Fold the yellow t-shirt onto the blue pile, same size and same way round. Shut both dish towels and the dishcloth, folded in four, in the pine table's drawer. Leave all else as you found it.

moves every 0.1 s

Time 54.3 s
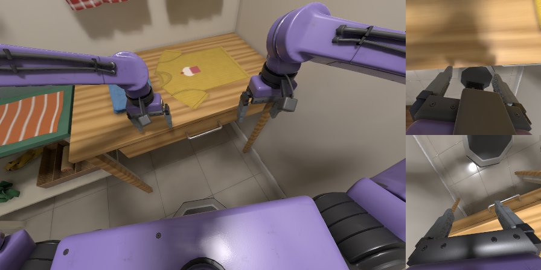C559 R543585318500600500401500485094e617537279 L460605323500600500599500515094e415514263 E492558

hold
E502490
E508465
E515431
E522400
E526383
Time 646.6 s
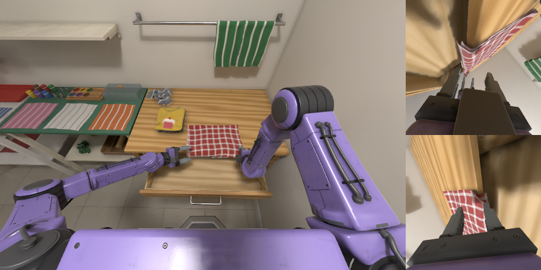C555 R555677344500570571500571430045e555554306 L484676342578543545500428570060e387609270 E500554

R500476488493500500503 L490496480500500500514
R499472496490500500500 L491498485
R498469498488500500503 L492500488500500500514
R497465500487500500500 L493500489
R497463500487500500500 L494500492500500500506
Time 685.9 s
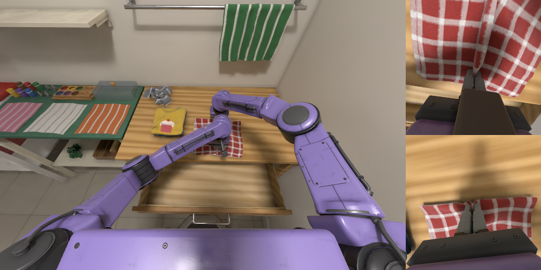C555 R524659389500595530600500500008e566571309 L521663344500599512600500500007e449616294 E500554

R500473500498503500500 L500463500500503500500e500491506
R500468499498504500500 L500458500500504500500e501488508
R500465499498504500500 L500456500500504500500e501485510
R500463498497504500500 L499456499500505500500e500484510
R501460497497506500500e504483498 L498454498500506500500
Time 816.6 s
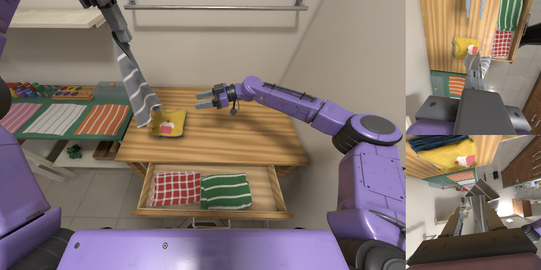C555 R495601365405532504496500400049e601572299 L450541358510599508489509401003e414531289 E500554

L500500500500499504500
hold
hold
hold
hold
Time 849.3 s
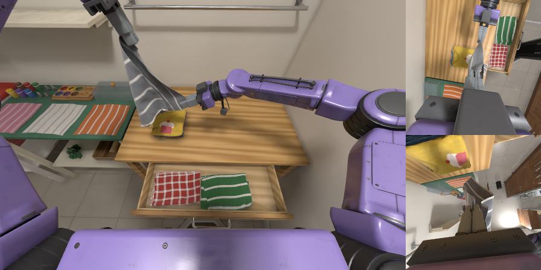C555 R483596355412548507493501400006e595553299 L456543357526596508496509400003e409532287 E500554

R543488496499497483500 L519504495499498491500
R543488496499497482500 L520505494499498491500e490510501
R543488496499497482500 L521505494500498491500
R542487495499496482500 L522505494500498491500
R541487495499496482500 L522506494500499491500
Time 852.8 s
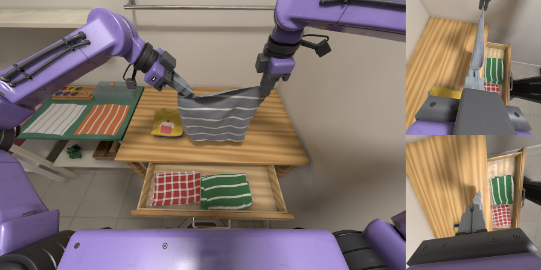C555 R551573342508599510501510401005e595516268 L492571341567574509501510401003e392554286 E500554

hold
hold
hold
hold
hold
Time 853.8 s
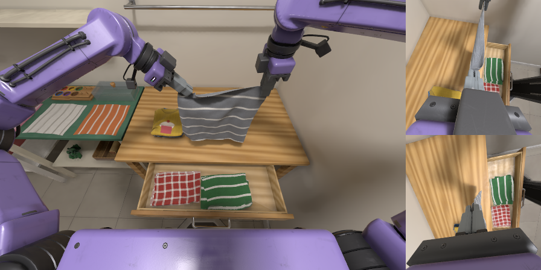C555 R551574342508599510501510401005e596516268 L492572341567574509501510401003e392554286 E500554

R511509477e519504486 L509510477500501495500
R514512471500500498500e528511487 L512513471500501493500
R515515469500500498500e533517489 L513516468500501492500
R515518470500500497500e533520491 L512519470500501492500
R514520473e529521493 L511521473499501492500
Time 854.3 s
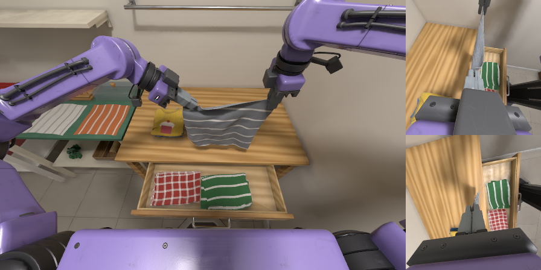C555 R556579332510599511501511401005e606520263 L497577331574567508501511401003e387559283 E500554

R511521476499500497500e526522496 L509522475499501492500
R509522479e523522499 L507524478500501492500
R506523482499500497500e520522502 L505525481500501492500
R504525485 L503526485500501494500
R502527487 L502528488
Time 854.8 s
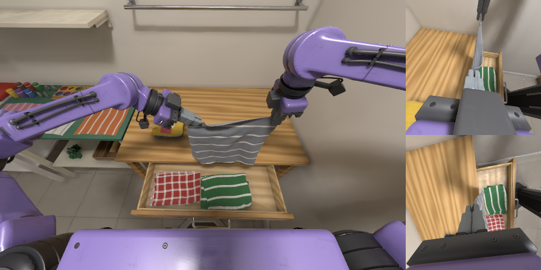C555 R560588323514599510502510401005e616529262 L500587322580559507501510401003e382565278 E500554

R501529489 L501530489
R500532490 L500532491
R500534492 L500534492
R500535494 L500535493
R500531496e506513507 L500531496
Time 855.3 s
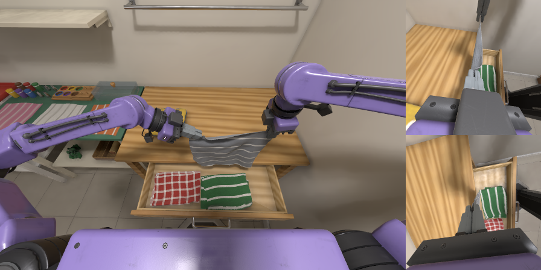C555 R560601319514599510502510400005e618533263 L500600318581558507501510401003e381570276 E500554

R500525498 L499524497
R500515499 L500514499
L500507499
hold
hold
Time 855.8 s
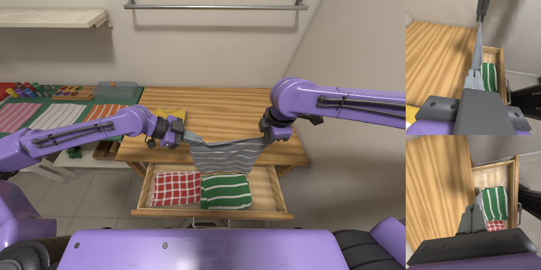C555 R560607319514599510502510400005e619536265 L500606318581558506501510401003e380571276 E500554

hold
hold
hold
hold
hold
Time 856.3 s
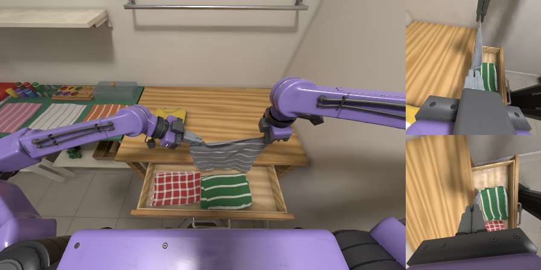C555 R560607319514599510502510400005e619536265 L500606318581558506501510401003e380571276 E500554

hold
hold
hold
hold
hold
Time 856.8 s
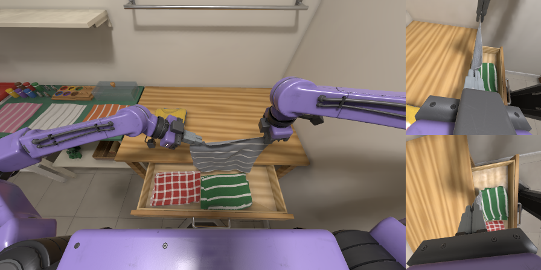C555 R560607319514599510502510400005e619536265 L500606318581558506501510401003e380571276 E500554

hold
hold
hold
hold
R500502505501500500500 L499502505
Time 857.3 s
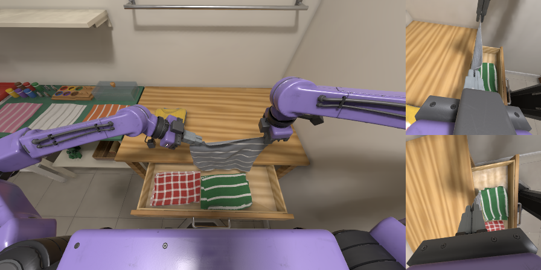C555 R560607319514599510502510400005e619536265 L500606318581558506501510401003e380571276 E500554

R500505511 L499505512501500500500e503506505
R500509520502500501500 L499509520502500501500e504507508
R500512526502500501500 L500512526503499501500e507507511
R500514529503500501500 L500514529503499502500
R500514530503500501500 L500514530503499502500
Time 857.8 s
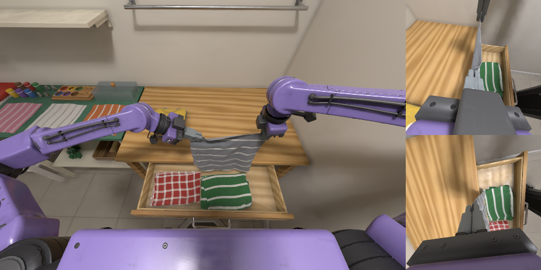C555 R560611326513598512501511401005e618537269 L500609325581559508501512401003e383574279 E500554

R500513531504500502500 L500514530503500502500
R500514531504500502500 L499515530504500502500
R499515531505500502500 L499515531504499501500
R499515531506499501500 L499515531505499501500
R500515530506499501500e497511514 L499516531506499502500e510510510
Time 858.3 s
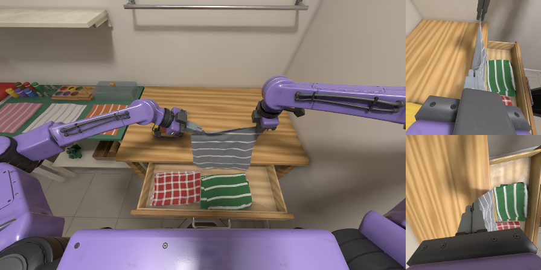C555 R560616339511598517501517401005e614539276 L500615338579560511501517401003e387576284 E500554

R500515530507499502500 L500516530506499502500
R500515530507500502500 L500515530506499502500
R500516531507500502500 L500515530506499502500
R500515531506500502500 L499515530507499502500
R500515531506499502500 L499515531507499501500
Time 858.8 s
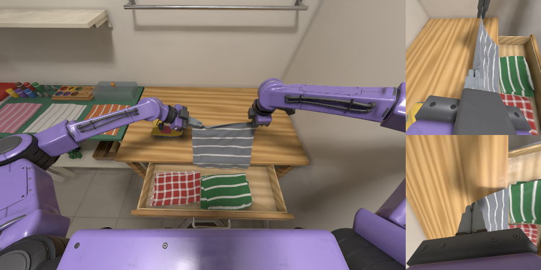C555 R560623351509596525501525403005e612543282 L500622350578561517501525403003e391580289 E500554

R500514531506499501500 L499514531506500501500
R500514531507500501500 L499514531506499501500
R500513531506500500500e492511514 L499514531505499502500
R500513531506500500500 L499514531505499502500
R499512531506500500500 L499513531505499502500e516512510
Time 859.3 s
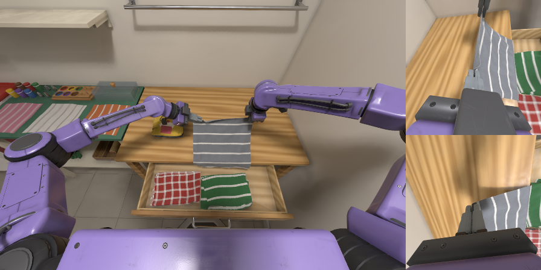C555 R560629364508594532501532405005e609548288 L499628363576561522501533405003e397583293 E500554

R499513532506500501500 L500512531506499501500
R500512532506500501500 L500512532506499501500
R500511531505500500500 L499512531505499501500
R500509527505500500500 L499509526504499501500
R500507521504500500500 L499507520504499501500
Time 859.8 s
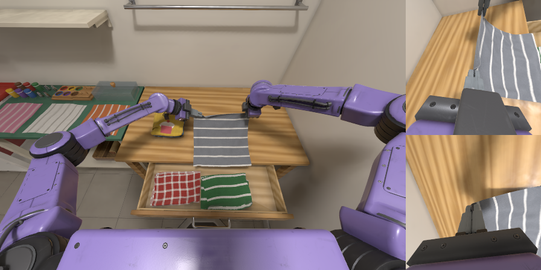C555 R560634376508592538501538408005e603552293 L499633375575560526501539408003e404588297 E500554

R500503513 L500504512
hold
hold
R500500500
hold
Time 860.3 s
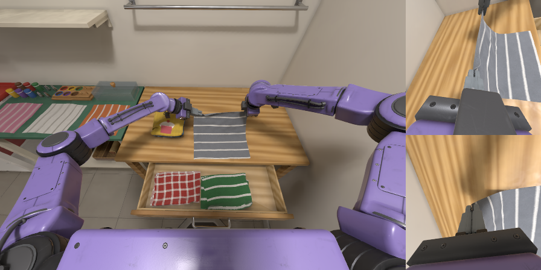C555 R560635379508591541501541409005e602553295 L499634378575560528501541409003e406588298 E500554

hold
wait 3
R500498495501500499500 L499498495501500500500
R500496489502500499500 L500496490502501500500
R500494482504501498500e511493490 L500495482504501500500
R500494476505501497500 L500495476505501500500
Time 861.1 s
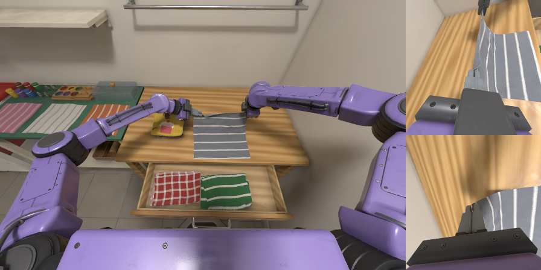C555 R560634377509590542502542409005e604551293 L499633376575560529501543410003e404588297 E500554

R501497474505502497500 L500497473505500500500
R500501473505501497500 L500500473505500500500e482497488
R500506474504502498500 L500506473504500501500
R500511474504501498500 L500510473504500501500
R500514474504501498500 L500514474504499501500
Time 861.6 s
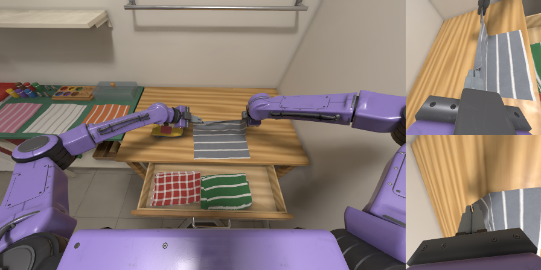C555 R560635366513587548501549413005e608549289 L499634365574558533501549413003e397586292 E500554

R500516475504501498500 L501516475504499501500
R500517476504501498500e505505498 L501516476504499501500
R500517477503501498500e505507499 L501516477504500501500
R501518478503501498500 L500517478503500501500
R500518479503501499500 L500518479503500501500
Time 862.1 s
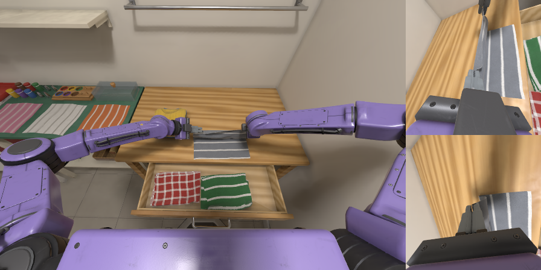C555 R560642356516584553501553415005e610550288 L499641355573557537501554416003e393585289 E500554

R500518480503501499500 L500519479503500501500
R500518481503501499500 L500518481503499501500
R500518482503501498500 L500518482503499501500
R500518483503501498500 L500517482503499501500
R500516483503501499500 L500517483503499501500
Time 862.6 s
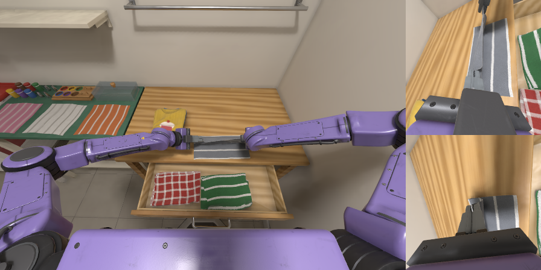C555 R560649349518581556501557418005e610553289 L500648348572557540501557418003e391591286 E500554

R500516483 L500516484503499501500
R501514484502500500500 L500515484
R501514485 L501514484502500501500
R500514485502500500500 L500513485
R500513486 L500513486
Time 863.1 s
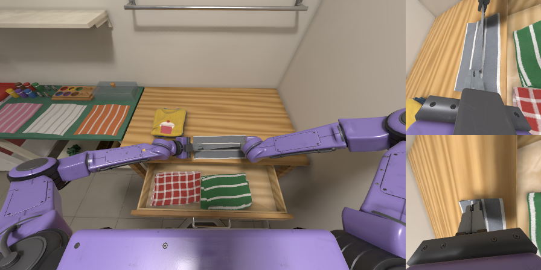C555 R560655343519579558501559419005e610557290 L500654341571556542501559419003e389598281 E500554

R500513486 L500512486501499501500
R500511487501500500500 L500512487
R500509490 L500509489502499501500
R500507492501500500500 L500507492
hold
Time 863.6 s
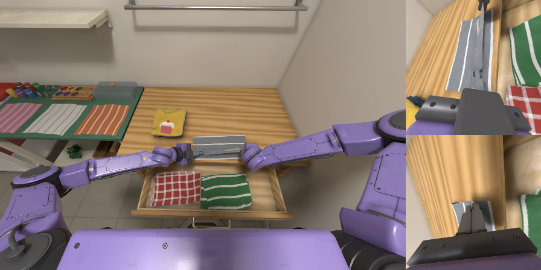C555 R560659338519578559501560420005e610559291 L500659336570557544501561420003e389603278 E500554

L500502498
R500501499
Re502503499
hold
hold
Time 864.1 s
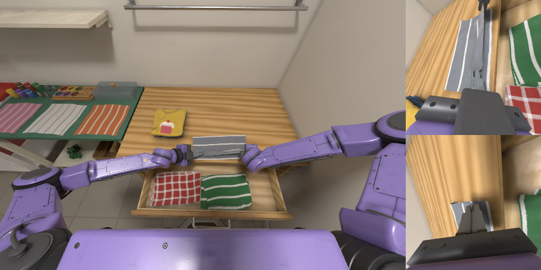C555 R560660337519578559501560420005e610560291 L500659336570556544501561421003e389603277 E500554

hold
hold
L500500502
R500501501 L500501503
R500502502 L500501505500499501500
R500503503 L500502505
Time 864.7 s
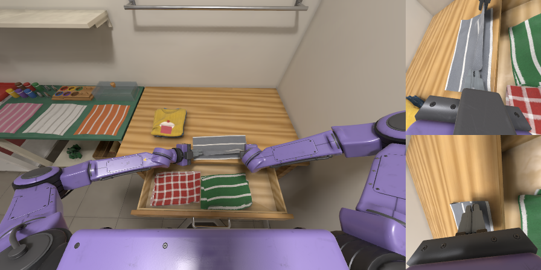C555 R560660337519578559501560420005e610561291 L500659337570557544501561421003e389603278 E500554

R500503504 L500502506500499502500
R500503504 L500502507
L500501506500499501500
R500502502 L500501505500499501500
hold
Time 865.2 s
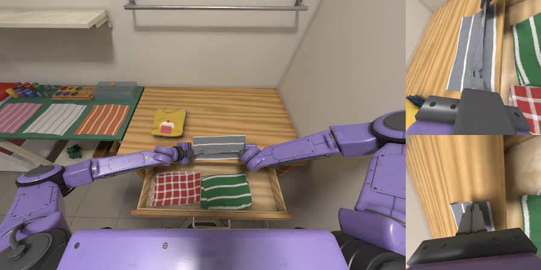C555 R560661339519578559501560420005e610561292 L500660339568558545501561420003e390603279 E500554

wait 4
R500500500
hold
L500500499
R500500497 L500500495
R500501495500500500509 L500500492500500500510
R500500493 L500500490500500500505
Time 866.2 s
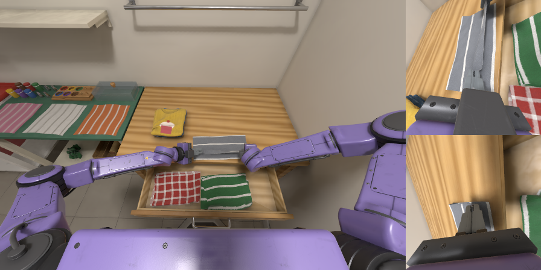C555 R560662338519578559501560420006e610561292 L500660338568558545501561420006e390604278 E500554

R500500494500500500511 L500500491500500500512
R500497498 L500499495
R500496501500500499508 L500498499500500500518
R500496502 L500497501
R500497499 L500498499
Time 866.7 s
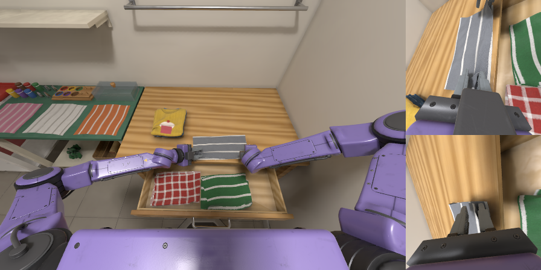C555 R560661337519578559501560420025e610561292 L500660336568558545501561420025e389604278 E500554

R500499494 L500499494
R500500487 L500501488
R500501483 L500501483
R500501480499500500500 L500501480499500500500
R500499477498500500500 L500500477497500500500
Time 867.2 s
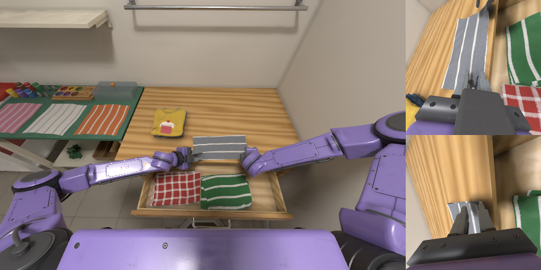C555 R560661333519578559502560420025e610561291 L500660332568558545501560420025e388605275 E500554

R501497476496500500503e507499493 L501498475496500500503
R501494480494500500500e509495491 L500495478494500500500
R501490487492500500503 L500490483492500500504
R500483495490500500500 L500482489490500500500
R499476501488500500500 L501476493488500500500e496482508
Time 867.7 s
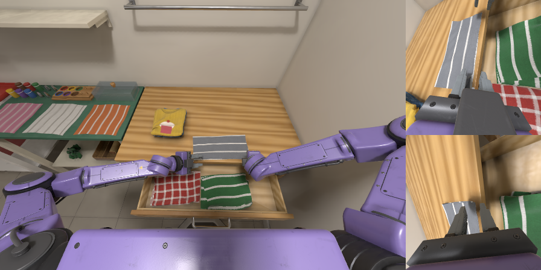C555 R560658326519583553502553415031e613558288 L500657324568562540501553415032e386603274 E500555

R499474505489500500500 L500474496489500500500
R499477506491500500500 L501477497492501500500
R500486504 L500485498495501500500
R500493503498500500503
R500498501
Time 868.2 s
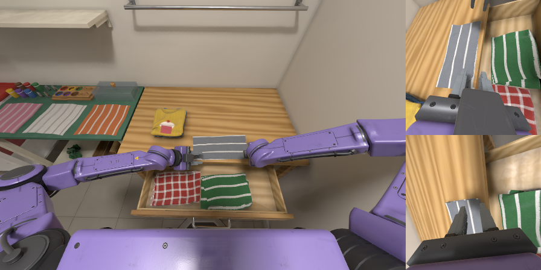C555 R560650327519588543502544410034e614551284 L500649323568566533501544410032e385597276 E500554

hold
hold
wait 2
R498498505498497500500 L501498499498496500503
R496496510497494499503 L502495498497492500500
R492493517495489498500 L504492497494487501500
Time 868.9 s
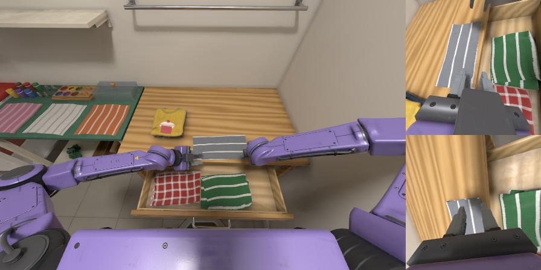C555 R560649329518589542504542410037e614551284 L500648322567566533504542409035e385597276 E500554

R490492521494486498500 L504490497493483501500
R488492523493484498500e494497504 L505489496492481501500
R487493523493483498503e494499505 L505489496492480501503
R487494523493482498500 L506489496491480501500
R486494522493482498500 L506490497491479501500
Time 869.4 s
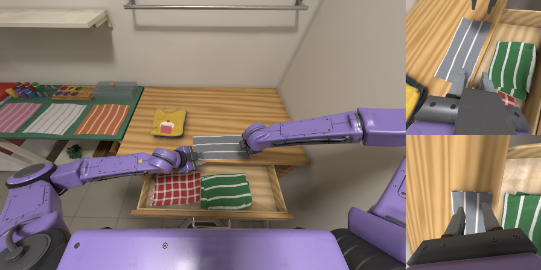C555 R555646337513592537525533409040e611549286 L502644321556571542526532409038e389600279 E500554

R486495521493482498500 L507492497491479501500e521511515
R486496520493482498504 L507493497491479501503e523511516
R486497519493482498500 L507494497491479501500e525511516
R486498517493482498500 L507495497491480502500e527509518
R486498516494482498500 L508496498491480502500e528509518
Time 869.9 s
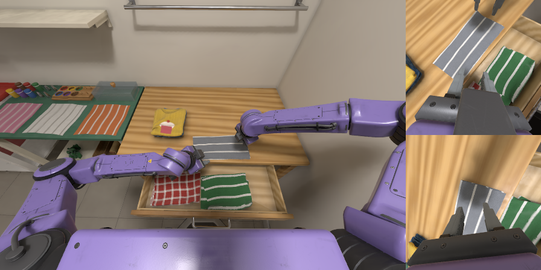C555 R550645345507595530548523416044e606549290 L505641319542578546552521417041e398605286 E500554

R486499515494482498504 L508498499492480501503
R486500513494481497500 L508499499493479500500
R485501513494480497500 L508500500494479499500
R484502511495479497500 L509500501495480499500
R484503511496479498503 L510501501496480498500e527508510
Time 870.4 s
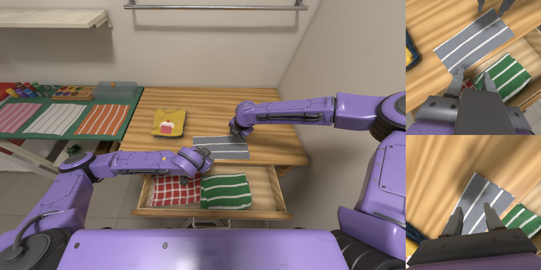C555 R544645351504597523570514430048e601552295 L508641319529582549573514434044e409607292 E500554

R485504510496479498500 L510501501496480498500e528509508
R485505511496479498500 L511502500496480498504e528510507
R484507510496478498500 L511502501497480498500e528508507
R483509510496478498503 L511503501497480497500e528507506
R483510509496478498500 L511503502497479497500e528507505
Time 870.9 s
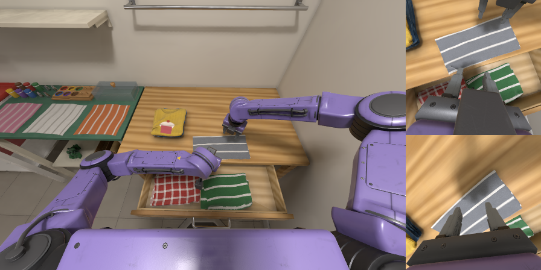C555 R537647355501598518588508454054e596556299 L512642320517584551590508456048e420611295 E500554

R484511508496478498500 L512504502497479497500e528506504
R483512507496478498500 L512505502497480498500e529506503
R483513506496478498504 L513506502497480498504e529506502
R483514505496479497500 L513507503496480498500
R483515504496479497500 L513507503497480497500
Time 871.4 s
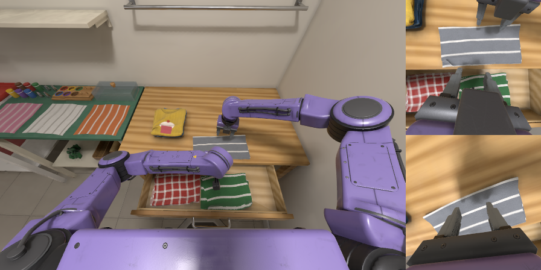C555 R530652358499599512599503483058e590563304 L517644321506586550599503484052e432613296 E500554

R485513503496482498500 L511506503497483497500
R488510502497486499500 L509505502498487498500
R493506501
hold
hold
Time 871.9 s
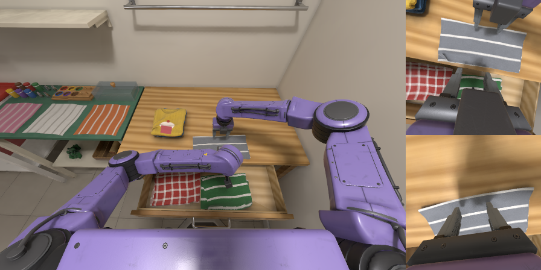C555 R526657359500600508600500501058e585567306 L521646322499588548600500501052e438613297 E500554

hold
R500502500e501503500
R500505501e501506500
R500509502
R500511503 L500500500
R500513503
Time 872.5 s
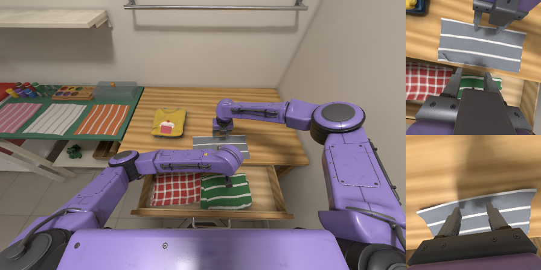C555 R526659360500600508600500501058e584569306 L521646322499588548600500501052e438613297 E500554

R500513503
R501513503
R501513502
R501512502
R500509502
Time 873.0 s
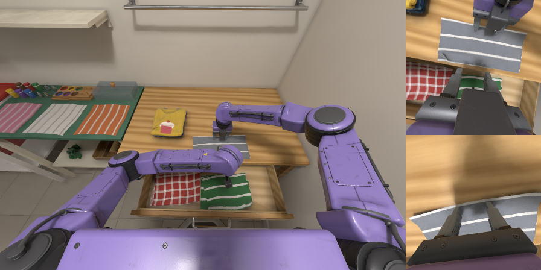C555 R526664361500600508600500501058e583572307 L521646322499588548600500501052e438613297 E500554

hold
hold
hold
hold
R500501500500499500493
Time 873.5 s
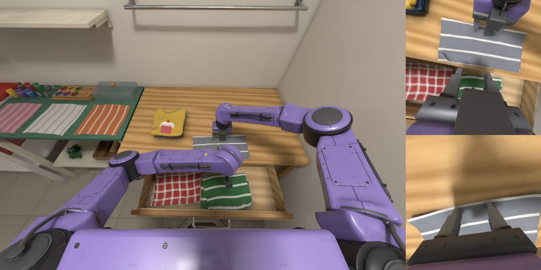C555 R526665361500600508600500501056e582573307 L521646322499588548600500501052e438613297 E500554

hold
hold
hold
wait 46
R500501500500500500492
hold
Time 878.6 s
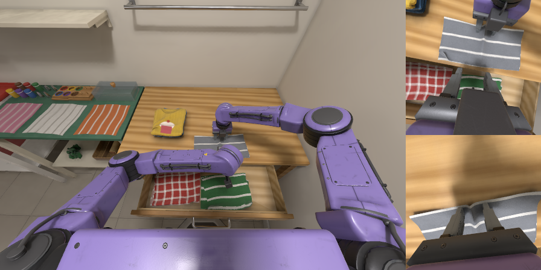C555 R526665361500600508600500502043e582573307 L521646322499588548600500501052e438613297 E500554

hold
hold
R500501500500500500493
hold
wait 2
R500501500500500500493
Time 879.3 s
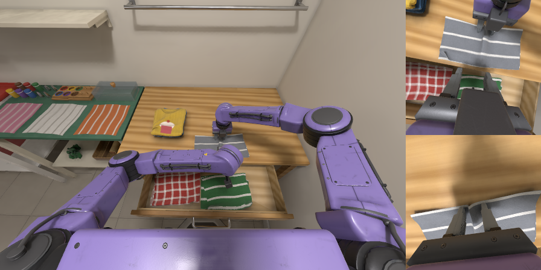C555 R526665361500600508600500502036e582573307 L521646322499588548600500501052e438613297 E500554

hold
hold
hold
R500501500500500500492
hold
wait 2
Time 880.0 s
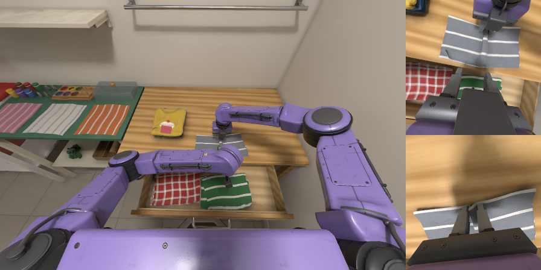C555 R526665361499600508600500502021e582573307 L521646322499588548600500501052e438613297 E500554

R500501500500500500493
hold
hold
hold
R500501500500500500494
hold
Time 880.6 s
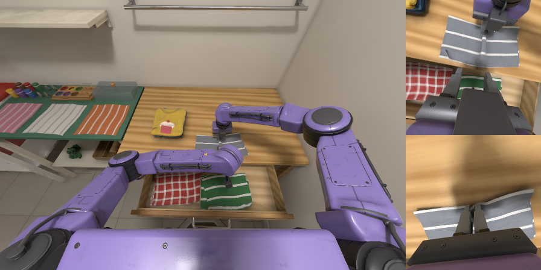C555 R526665361499600508600500502011e582573307 L521646322499588548600500501052e438613297 E500554

hold
hold
R501501500500500500495
hold
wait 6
R500498500 L502501502
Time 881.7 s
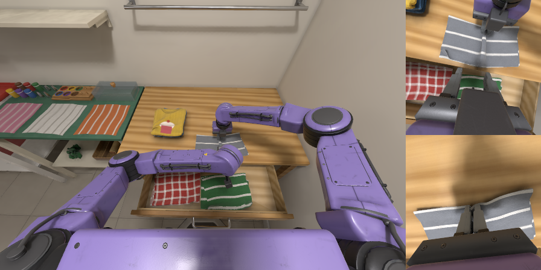C555 R526665361499600508600501502009e583573307 L521646322499588548600500501052e438613297 E500554

R500495501 L504503504e504503498
R500491503 L506504507
R500488505 L508505509
R500489507 L508505511
R500492508 L507505512
